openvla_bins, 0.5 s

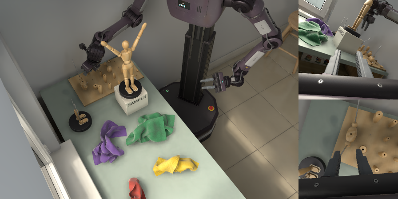R -338 -153 1662, -38 40 83, 55 -63 55, 30. L 310 -86 1728, -97 11 -20, -15 -97 17, 30. Base. Camera 2207, -2 -58 -82

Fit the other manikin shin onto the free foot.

154 117 174 129 178 179 70 128 128 128 128 128 128 69 128 128 128
